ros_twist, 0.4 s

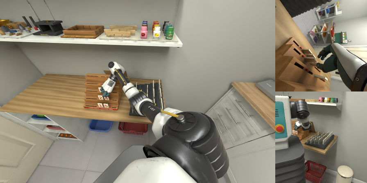R 581 -228 144, 45 36 -81, -60 80 2, 16, tips 15 31 125, 24 62 126, 6 62 125, -10 41 66, -22 39 59. Base. Head -45 46. Camera 51 -61 686, 49 -49 -72, -70 -71 0

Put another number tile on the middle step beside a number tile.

twist: {linear: {x: -0.036, y: -0.071, z: 0.027}, angular: {x: -0.05, y: 0.17, z: -0.98}}
gripper: {position: 0.018}
thumb: {thumb_x: 0.000, thumb_y: 0.000, thumb_z: 0.000}
index: {index_x: 0.000, index_y: 0.000, index_z: 0.000}
middle: {middle_x: 0.000, middle_y: 0.000, middle_z: 0.000}
ring: {ring_x: 0.000, ring_y: 0.000, ring_z: 0.000}
little: {little_x: 0.000, little_y: 0.000, little_z: 0.000}
cmd_vel: {linear: {x: 0.000, y: 0.000}, angular: {z: 0.000}}
head: {pan: 0.00, tilt: 0.00}
